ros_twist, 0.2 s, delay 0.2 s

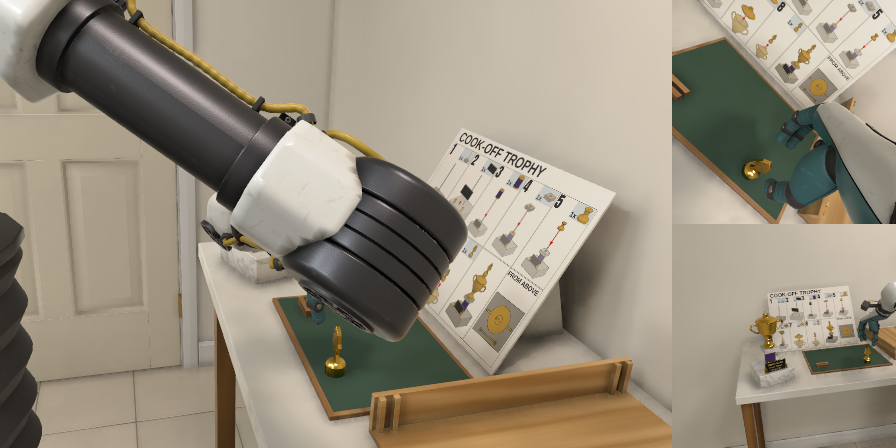R 307 -458 105, 0 0 -100, 52 -85 0, 45, tips 15 17 125, 24 76 125, 6 76 125, -10 41 66, -21 40 59. Base. Camera -458 -440 498, 94 -1 -34, 1 -100 6

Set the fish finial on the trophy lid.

twist: {linear: {x: 0.006, y: -0.001, z: -0.100}, angular: {x: -0.04, y: -0.01, z: -0.04}}
gripper: {position: 0.045}
thumb: {thumb_x: 0.000, thumb_y: 0.000, thumb_z: 0.000}
index: {index_x: 0.000, index_y: 0.000, index_z: 0.000}
middle: {middle_x: 0.000, middle_y: 0.000, middle_z: 0.000}
ring: {ring_x: 0.000, ring_y: 0.000, ring_z: 0.000}
little: {little_x: 0.000, little_y: 0.000, little_z: 0.000}
cmd_vel: {linear: {x: 0.000, y: 0.000}, angular: {z: 0.00}}
